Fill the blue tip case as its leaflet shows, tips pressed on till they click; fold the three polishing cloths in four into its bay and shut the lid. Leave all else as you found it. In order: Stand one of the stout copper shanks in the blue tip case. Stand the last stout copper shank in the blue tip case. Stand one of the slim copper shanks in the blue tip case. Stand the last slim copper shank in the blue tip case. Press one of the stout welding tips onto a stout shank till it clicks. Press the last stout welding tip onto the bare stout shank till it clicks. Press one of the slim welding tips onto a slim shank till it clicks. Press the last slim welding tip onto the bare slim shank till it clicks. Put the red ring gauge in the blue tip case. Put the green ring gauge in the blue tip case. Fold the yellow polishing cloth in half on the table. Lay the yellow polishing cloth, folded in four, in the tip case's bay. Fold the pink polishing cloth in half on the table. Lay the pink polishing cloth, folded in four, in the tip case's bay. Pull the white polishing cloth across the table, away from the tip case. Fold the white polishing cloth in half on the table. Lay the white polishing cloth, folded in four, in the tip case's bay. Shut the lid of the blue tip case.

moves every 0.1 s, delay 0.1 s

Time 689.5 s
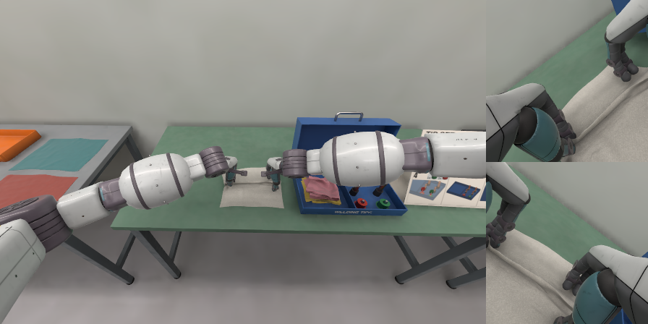C543 R532656383499600500489500599048t521524653i530592655m506592654e629551310 L486657383500600499486499401000t521453654i530438655m506440654e381597299 E500544

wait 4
Ri499500500
hold
hold
hold
L500505500
hold
Rt500498501 L499504500
hold
Ri501501500
Ri501500500
hold
hold
hold
Rt500498500 L500505500
hold
hold
L499504501
hold
hold
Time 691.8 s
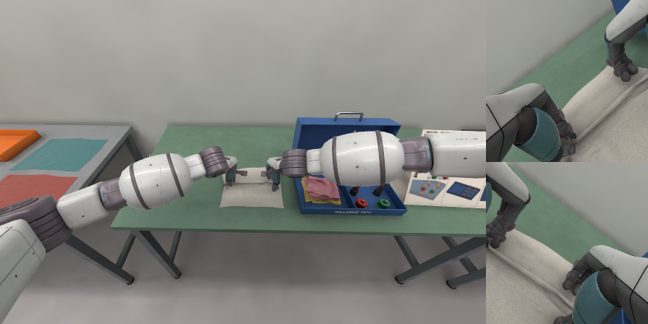C543 R532656383499600500489500599048t521524653i530592655m506592654e629551310 L486657383500600499486499401000t521453654i530438655m506440654e381597299 E500544

hold
hold
hold
hold
Rt500498500
hold
hold
hold
hold
Ri499500500
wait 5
Rm499500500
hold
Ri501500500
hold
hold
hold
Rm501500500
hold
Rt501498500
hold
hold
Ri499500500
hold
hold
hold
R500505500
hold
R501504499m500500501
hold
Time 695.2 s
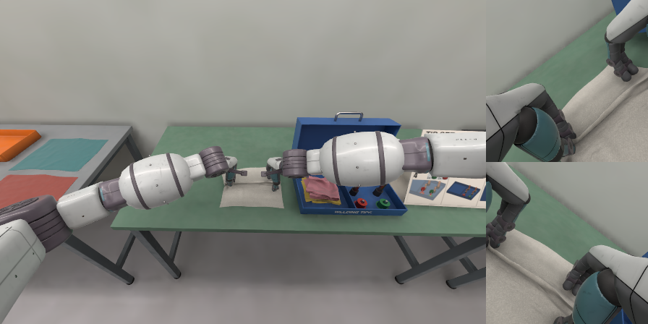C543 R532656383499600500489500599048t521523653i529592655m506592654e629551310 L486657383500600499486499401000t521453654i530438655m506440654e381597299 E500544

R500504500t500499501
hold
hold
Rm499501500
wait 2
R501504500t500497500i500502500m500502500
